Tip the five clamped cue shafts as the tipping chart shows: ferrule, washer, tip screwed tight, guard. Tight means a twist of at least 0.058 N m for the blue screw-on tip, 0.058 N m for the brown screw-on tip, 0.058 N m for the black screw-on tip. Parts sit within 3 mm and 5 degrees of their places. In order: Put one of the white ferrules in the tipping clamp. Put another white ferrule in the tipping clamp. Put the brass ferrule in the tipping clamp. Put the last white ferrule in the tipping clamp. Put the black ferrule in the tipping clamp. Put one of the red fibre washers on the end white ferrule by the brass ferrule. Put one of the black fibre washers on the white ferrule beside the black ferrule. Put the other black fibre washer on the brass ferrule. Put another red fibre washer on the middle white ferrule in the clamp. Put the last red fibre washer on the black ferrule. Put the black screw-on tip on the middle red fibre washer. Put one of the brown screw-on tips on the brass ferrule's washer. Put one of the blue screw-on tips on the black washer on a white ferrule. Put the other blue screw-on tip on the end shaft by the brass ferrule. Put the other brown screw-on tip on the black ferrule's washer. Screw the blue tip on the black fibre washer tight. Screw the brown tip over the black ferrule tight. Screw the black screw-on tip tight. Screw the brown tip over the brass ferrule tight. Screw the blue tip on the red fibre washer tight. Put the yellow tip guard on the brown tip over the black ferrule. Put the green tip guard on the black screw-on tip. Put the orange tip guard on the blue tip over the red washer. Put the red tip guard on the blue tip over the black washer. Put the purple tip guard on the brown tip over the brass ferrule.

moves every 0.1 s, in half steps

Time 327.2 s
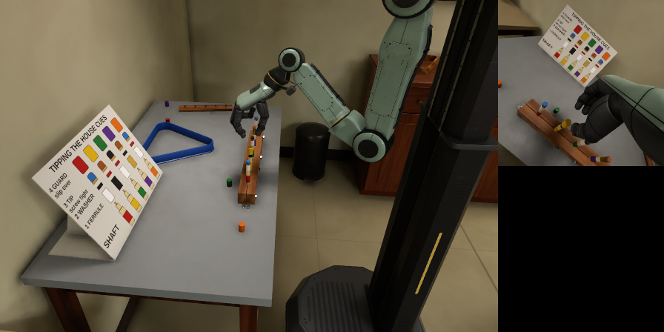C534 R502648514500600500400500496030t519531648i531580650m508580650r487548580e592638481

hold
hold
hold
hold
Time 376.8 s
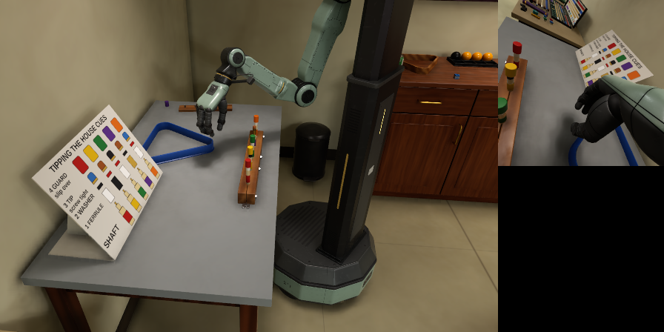C534 R469663547500600499432500426030t519532648i531580650m508581649r486548580e555648599

R457522590502522501500
R457518593502524501500
R460516592502524501500
R461514591502524501500
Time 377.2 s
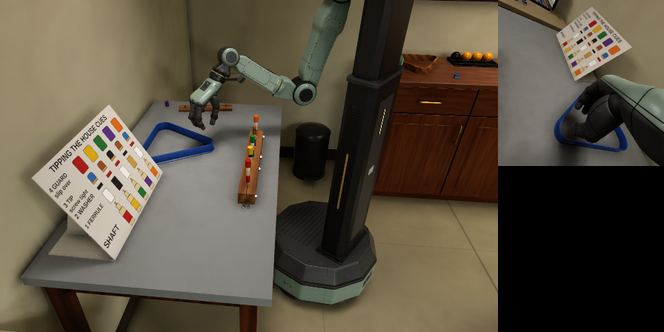C534 R459667568500600499420500440030t519532648i531580650m508581649r486548580e556649604

R462514593502524501500
R462514593502526501500
R462512593502526501500
R462510593503526500500
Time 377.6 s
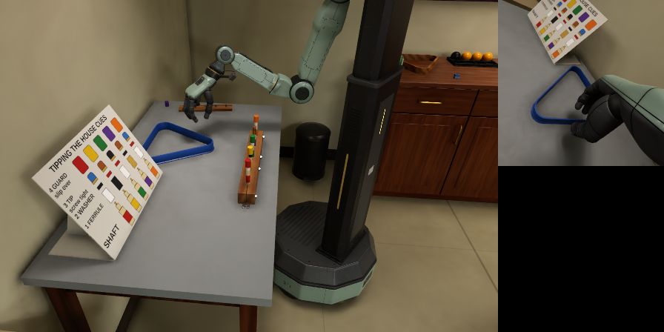C534 R451670588500600499410500456030t519532648i531580650m508581649r486548580e554648608

R462510593503526500500
R460510592502526501500
R459510591502528501500
R457510590502528501500
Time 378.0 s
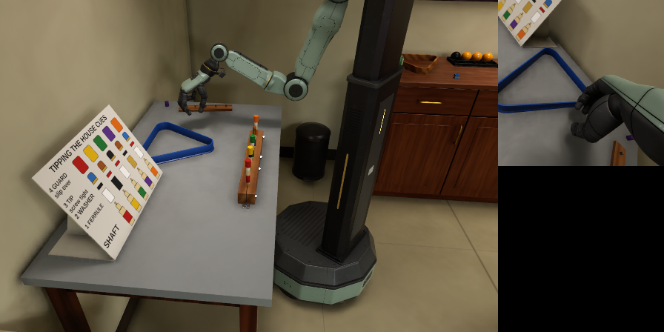C534 R442672609501600500403500476030t519532648i531580650m508581649r486548580e550647613

R454508590502528501500
R453508589502526501500
R449508587502526501500
R446508584502528501500
